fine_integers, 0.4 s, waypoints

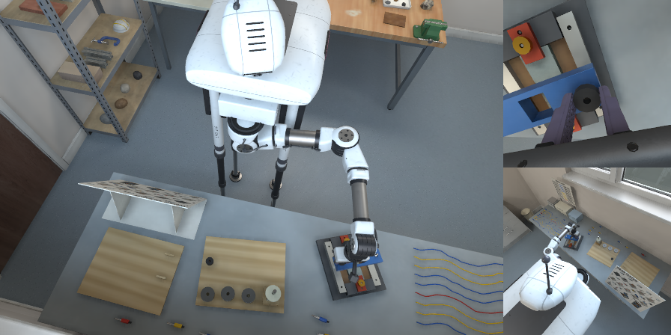R 568 448 140, 0 0 -100, 27 -96 0, 30. Base. Camera 888 140 1284, -48 -8 -87, -22 98 3
56753,44834,14016,31112,4287,-18,3001,0,0,0

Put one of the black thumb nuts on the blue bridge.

56874,44781,14016,29522,-10780,129,0,0,-6,1
